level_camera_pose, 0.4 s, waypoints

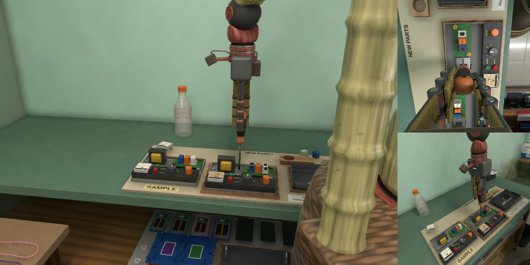R 109 320 875, 0 100 -1, -15 -1 -99, 26. Base. Camera 1375, 0 37 93, 100 1 0
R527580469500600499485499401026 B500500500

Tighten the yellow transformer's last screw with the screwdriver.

R527578468500600500539500408016
